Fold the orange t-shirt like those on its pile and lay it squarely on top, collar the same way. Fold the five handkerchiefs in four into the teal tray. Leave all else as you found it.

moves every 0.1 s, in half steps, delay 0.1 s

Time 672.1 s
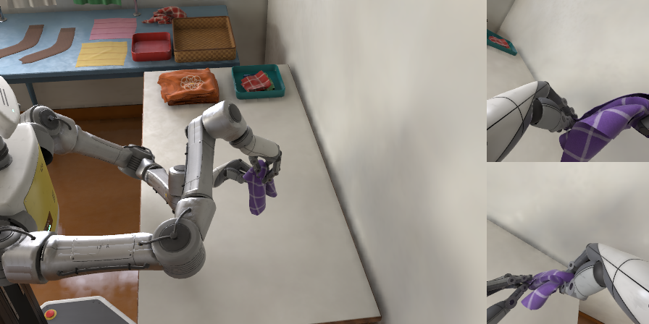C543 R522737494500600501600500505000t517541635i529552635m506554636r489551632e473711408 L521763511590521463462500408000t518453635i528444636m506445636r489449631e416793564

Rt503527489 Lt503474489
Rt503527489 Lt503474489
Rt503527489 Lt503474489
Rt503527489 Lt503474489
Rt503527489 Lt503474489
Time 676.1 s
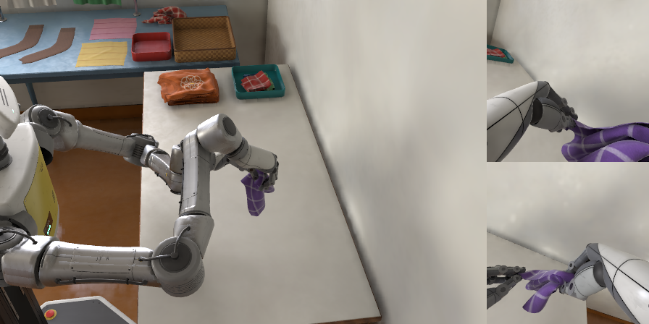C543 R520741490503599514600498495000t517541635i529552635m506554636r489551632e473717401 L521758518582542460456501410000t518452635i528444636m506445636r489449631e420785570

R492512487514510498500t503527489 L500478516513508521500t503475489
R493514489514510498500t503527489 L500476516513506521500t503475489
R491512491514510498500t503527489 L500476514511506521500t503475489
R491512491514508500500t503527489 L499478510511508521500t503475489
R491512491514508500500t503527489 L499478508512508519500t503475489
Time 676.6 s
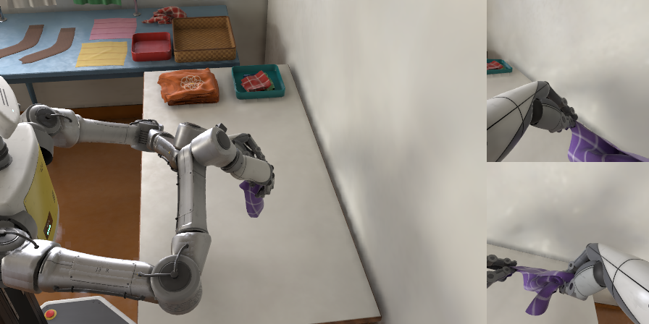C543 R518745488506596529599499485000t517541635i529552635m506554636r489551632e472725394 L521753523568562460449501414000t518452635i528444636m506444636r489449631e426771577

R491514493516510498500t503527489 L501476506512506519500t503475489
R491514493516510498500t503527489 L500478504511506521500t503475489
R491512495514508498500t503527489 L500478502511506521500t503475489
R491512495514510498500t503527489 L500478500512506519500t503475489e526450499
R490512497514510498500t503527489 L500478498514506518500t503475489e524452499
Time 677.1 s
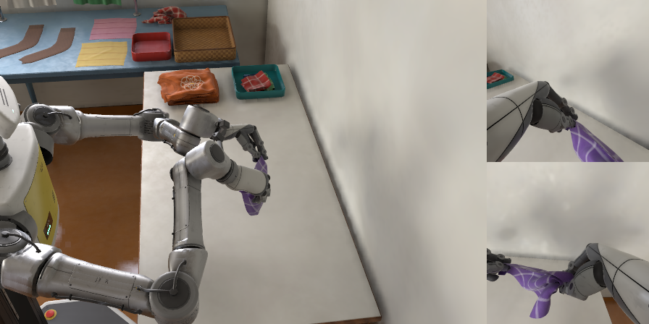C543 R517749487510591541597500476000t517541635i529552635m506554636r489551632e470733389 L521748524553577464443500418000t518452635i528444636m506444636r489449631e433760577

R490514497512510497500t503527489 L498478498514506518500t503475489
R490514499511510495500t503527489 L498478498514506518500t503475489
R490514501511512495500t503527489 L500478496516506516500t503475489
R490514501511512495500t503527489e496522499 L499480494516506516500t503475489e521448493
R490512501511512495500t503527489 L499480492514506516500t503475489e518434502
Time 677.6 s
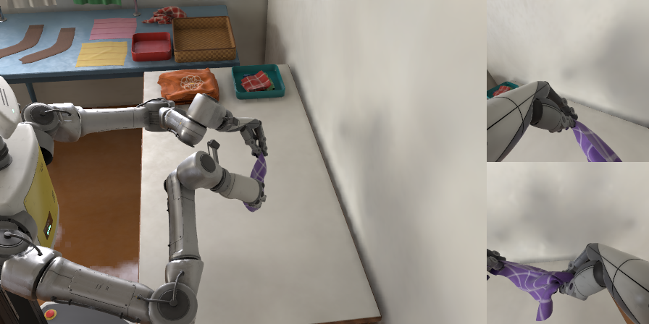C543 R515752487518585549594499467000t517541635i529552635m506554636r489551632e469739388 L521744523538588472439502421000t518452635i528444636m506444636r489449631e438750575

R488512503511512495500t503527489 L499478492514508518500t503475489e516428502
R489514505511510495500t503527489 L497478492514508518500t503475489e516432496
R489512505511510495500t503527489 L497480490514506516500t503475489e513432494
R489514505511512495500t503527489 L499480488514506516500t503475489e511430493
R489514505511512495500t503527489 L499480488514506516500t503475489e514430486
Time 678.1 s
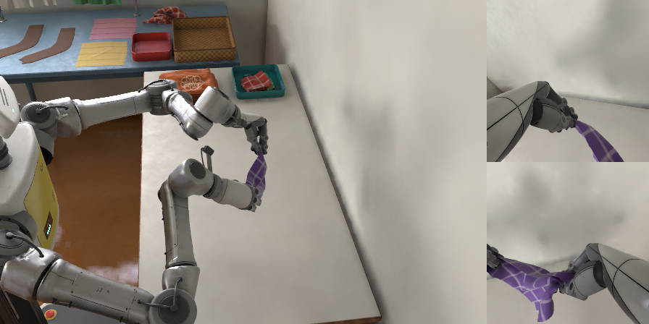C543 R513756489528579555590499457000t517541635i529552635m506554636r489551632e468746389 L520740522522596483434502425000t518452635i528444636m506444636r489449631e442732575

R489512507511512495500t503527489e497518506 L496480486514506518500t503475489e514434480
R489512509511512495500t503527489e494528513 L496480484516506518500t503475489e511436472
R489512509511510495500t503527489 L498480482514506516500t503475489e512440470
R489514509511510495500t503527489 L498480482514506516500t503475489e510442469
R491510509509510495500t503527489 L496482484512506513500t503475489e508450471
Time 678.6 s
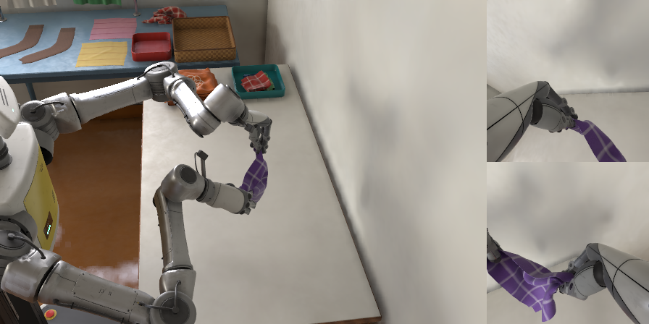C543 R511760491538571560585499447000t517542635i529552635m506554636r489551632e466753392 L519735518504600496430500429000t518452635i528444636m506444636r489449631e445713570

R493506509508508497500t503526489 L496486486509504509500t503475489e505466477
R495504505t503526489 L497492492505502505500t503475489e504480483
R496502500502502500500t503526489 Lt503475489e503494492
Rt503526489 Lt503475489
R498498500t503526489 Lt503475489
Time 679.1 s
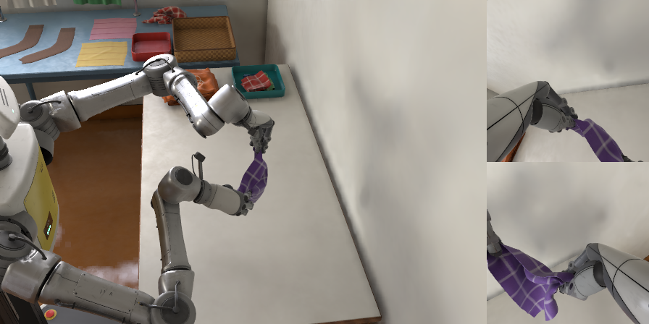C543 R510761493542567561582501443000t517542635i529552635m506554636r489551632e465757394 L519733516498600502428500431000t518452635i528444636m506444636r489449631e446705565

Rt503526489 Lt503475489
Rt503526489 Lt503475489
Rt503526489 Lt503475489
R500498500t503526489 Lt503475489
Rt503526489 Lt503475489
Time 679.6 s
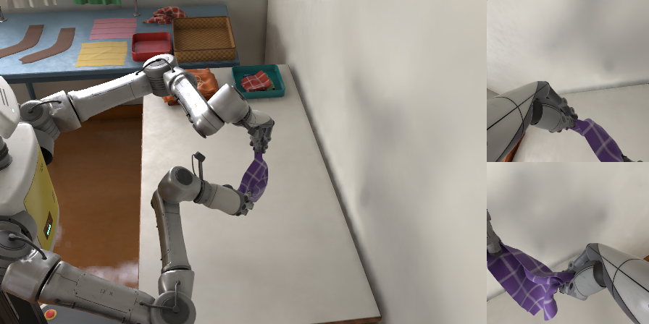C543 R510761493542567561582501443000t517542635i529552635m506554636r489551632e465757394 L519733516498600502428500431000t518452635i528444636m506444636r489449631e446705565

Rt503526489 Lt503475489
Rt503526489 Lt503475489
Rt503526489 Lt503475489
Rt503526489 Lt503475489
Rt503526489 Lt503475489
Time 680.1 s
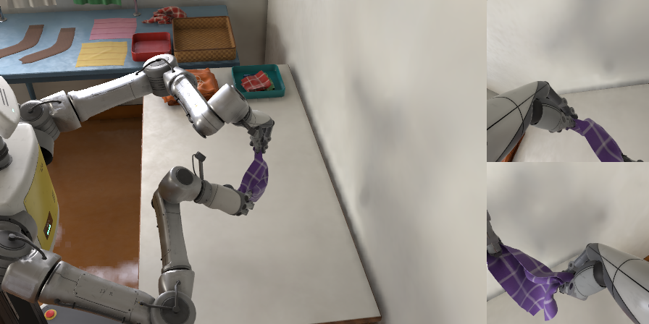C543 R511761493542567561582501443000t517542635i529552635m506554636r489551632e465757394 L519733516498600502428500431000t518452635i528444636m506444636r489449631e446705565

Rt503526489 Lt503475489
Rt502519492i494493497m500496497r500505500 Lt503475489
Rt500502497i496505500m500509499r500512500 Lt503475489
Rt498488499i498518501m500517500r500525502 Lt503475489
Rt497483499i499517499m500515499r500516500 Lt503475489
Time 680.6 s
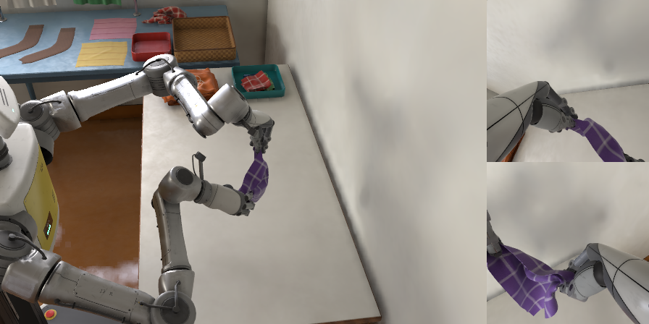C543 R511761493542567561582501443003t517541633i526559636m506562635r489563632e465757394 L519733516498600502428500431000t518452635i528444636m506444636r489449631e446705565

Rt497483501i499519499m500514500r500510499 Lt503475489
Rt499492501i498509500r500504498 Lt503475489
Rt500499500i499503500 Lt503475489
Rt500501500m500501500r500502500 Lt503475489
Lt503475489
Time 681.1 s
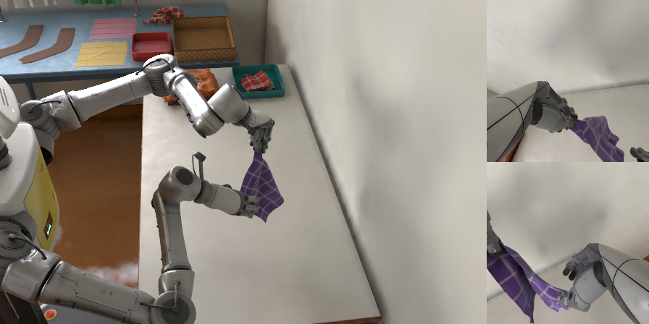C543 R511761493542567561582501443033t515526634i525575635m506575635r489575631e465757394 L519733516498600502428500431000t518452635i528444636m506444636r489449631e446705565

Lt503475489
Lt503475489
Lt503475489
R493496495 Lt503475489
R488496485 Lt503475489
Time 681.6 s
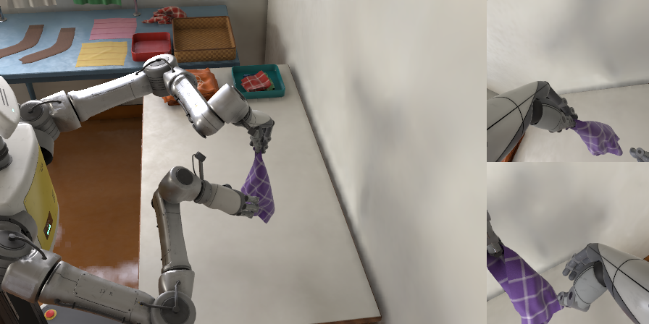C543 R510761493542567561582501443033t515526634i525575635m506575635r489575631e465757394 L519733516498600502428500431000t518452635i528444636m506444636r489449631e446705565

R488496481 Lt503475489
R488496481 Lt503475489
R486494482 Lt503475489
R488496481 Lt503475489
R488496481 Lt503475489
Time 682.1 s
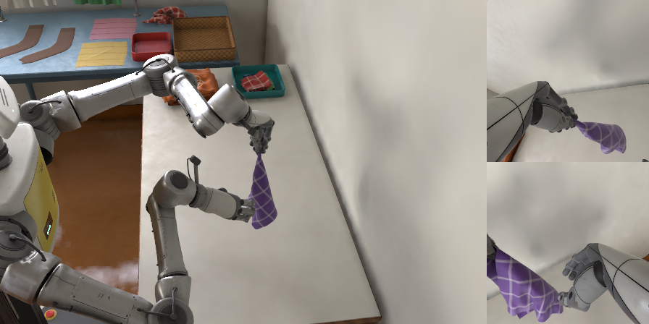C543 R507760487542567562582501443033t515526634i525575635m506575635r489575631e464758390 L519733516498600502428500431000t518452635i528444636m506444636r489449631e446705565

R488496481 Lt503475489
R486496484 Lt503475489
R486496484e498496482 Lt503475489
R491496489 Lt503475489
Lt503475489
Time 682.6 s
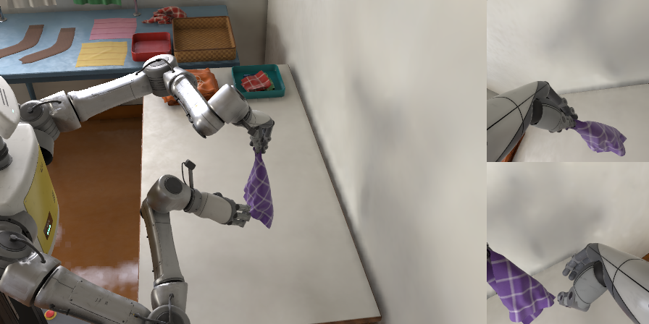C543 R505760483542567561582500443033t515526634i525575635m506575635r489575631e463758386 L519733516498600502428500431000t518452635i528444636m506444636r489449631e446705565

Lt503475489
Lt503475489
Lt503475489
Lt503475489
Lt503475489
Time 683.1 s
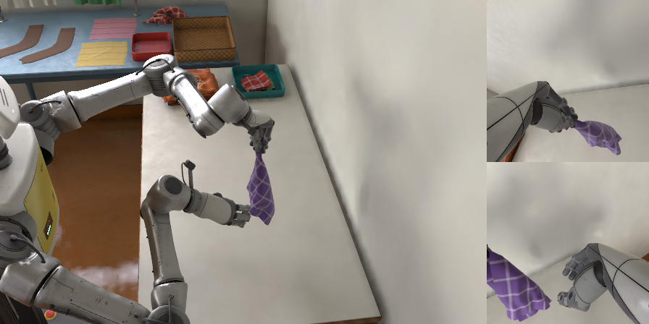C543 R505760483542567561582501443033t515526634i525575635m506575635r489575631e463758386 L519733516498600502428500431000t518452635i528444636m506444636r489449631e446705565

Lt503475489
Lt503475489
Lt503475489
Lt503475489
Lt503475489
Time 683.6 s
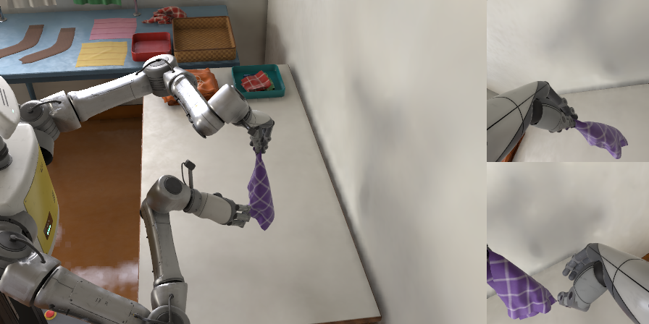C543 R505760483542567561582501443033t515526634i525575635m506575635r489575631e463758386 L519733516498600502428500431000t518452635i528444636m506444636r489449631e446705565

Lt503475489
Lt503475489
Lt503475489
Lt503475489
Lt503475489
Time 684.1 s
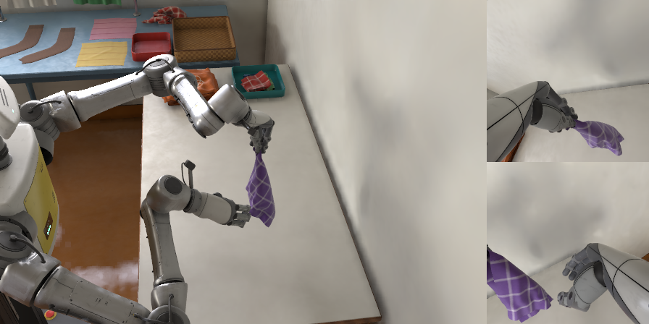C543 R504760483542567561582501443033t515526634i525575635m506575635r489575631e463758386 L519733516498600502428500431000t518452635i528444636m506444636r489449631e446705565

Lt503475489
Lt503475489
Lt503475489
Lt503475489
Lt503475489
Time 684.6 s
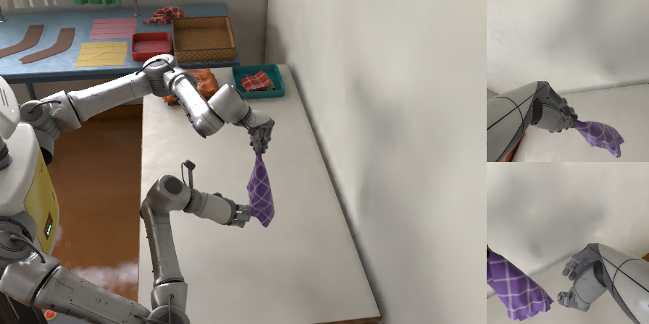C543 R504760483542567561582501443033t515526634i525575635m506575635r489575631e463758386 L519733516498600502428500431000t518452635i528444636m506444636r489449631e446705565

Lt503475489
Lt503475489
Lt503475489
Lt503475489
Lt503475489
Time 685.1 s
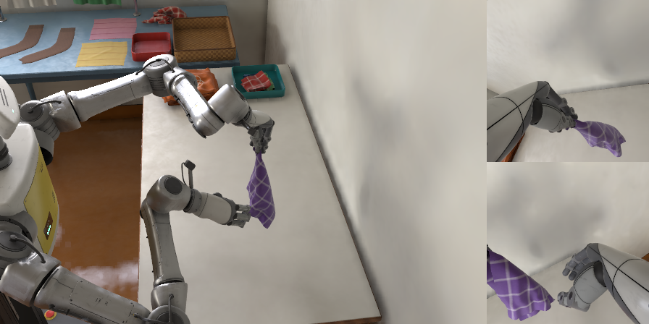C543 R504760483542567561582501443033t515526634i525575635m506575635r489575631e463758386 L519733516498600502428500431000t518452635i528444636m506444636r489449631e446705565

Lt503475489
Lt503475489
Lt503475489
Lt503475489
Lt503475489
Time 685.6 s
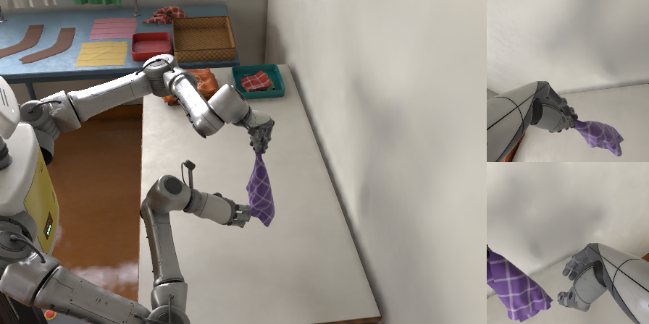C543 R504760483542567561582501443033t515526634i525575635m506575635r489575631e463758386 L519733516498600502428500431000t518452635i528444636m506444636r489449631e446705565

Lt503475489
Lt503475489
Lt503475489
Lt503475489
Lt503475489
Lt503475489
Lt503475489
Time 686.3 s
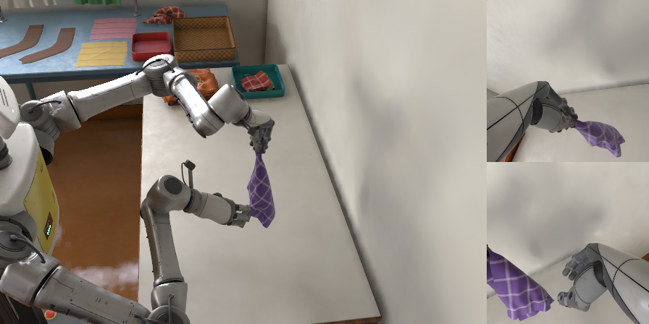C543 R504760483542567561582501443033t515526634i525575635m506575635r489575631e463758386 L519733516498600502428500431000t518452635i528444636m506444636r489449631e446705565

Lt503475489
Lt503475489
Lt503475489
Lt503475489
Lt503475489
Lt503475489
Lt503475489
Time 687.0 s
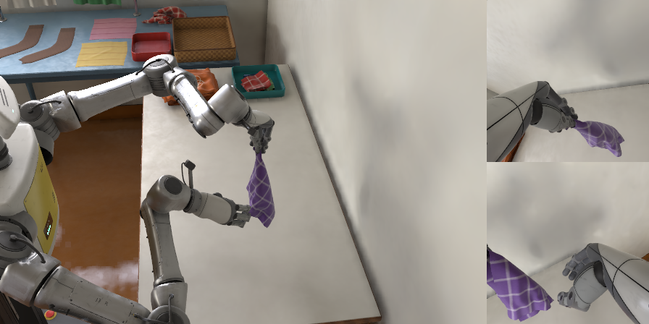C543 R504760483542567561582501443033t515526634i525575635m506575635r489575631e463758386 L519733516498600502428500431000t518452635i528444636m506444636r489449631e446705565

Lt503475489
Lt503475489
Lt503475489
Lt503475489
Lt503475489
Lt503475489
Lt503475489
Lt503475489
Lt503475489
Lt503475489
Lt503475489
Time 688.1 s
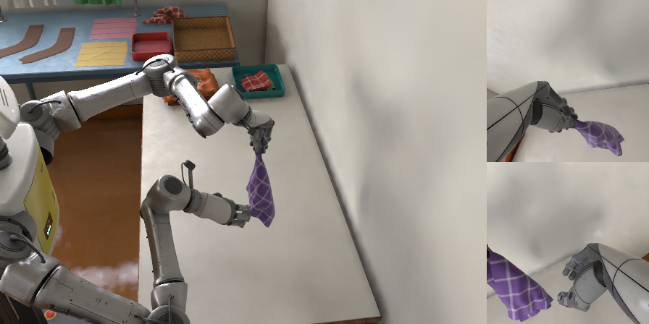C543 R504760483542567561582501443033t515526634i525575635m506575635r489575631e463758386 L519733516498600502428500431000t518452635i528444636m506444636r489449631e446705565

Lt503475489
Lt503475489
Lt503475489
Lt503475489
Lt503475489
Lt503475489
Lt503475489
Lt503475489
Lt503475489
Lt503475489
Lt503475489
Lt503475489
Lt503475489
Lt503475489
Lt503475489
Lt503475489
Lt503475489
Lt503475489
Lt503475489
Lt503475489
Lt503475489
Lt503475489
Lt503475489
Lt503475489
Lt503475489
Lt503475489
Lt503475489
Lt503475489
Lt503475489
Lt503475489
Lt503475489
Lt503475489
Lt503475489
Lt503475489
Lt503475489
Lt503475489
Lt503475489
Lt503475489
Lt503475489
Lt503475489
Lt503475489
Lt503475489
Lt503475489
Lt503475489
Lt503475489
Lt503475489
Lt503475489
Lt503475489
Lt503475489
Lt503475489
Lt503475489
Lt503475489
Lt503475489
Lt503475489
Lt503475489
Lt503475489
Lt503475489
Lt503475489
Lt503475489
Lt503475489
Lt503475489
Lt503475489
Lt503475489
Lt503475489
Lt503475489
Lt503475489
Lt503475489
Lt503475489
Lt503475489
Lt503475489
Lt503475489
Lt503475489
Lt503475489
Lt503475489
Lt503475489
Lt503475489
Lt503475489
Lt503475489
Lt503475489
Lt503475489
Lt503475489
Lt503475489
Lt503475489
Lt503475489
Lt503475489
Lt503475489
Lt503475489
Lt503475489
Lt503475489
Lt503475489
Lt503475489
Lt503475489
Lt503475489
Lt503475489
Lt503475489
Lt503475489
Lt503475489
Lt503475489
Lt503475489
Lt503475489
Lt503475489
Lt503475489
Lt503475489
Lt503475489
Lt503475489
Lt503475489
Lt503475489
Lt503475489
Lt503475489
Lt503475489
Rt500502500i500499500m500498500r500499500 L496498500500502500500t503475489
R498498498500496498500t500503500m500499500r500498500 L494498501500506500500t503475489
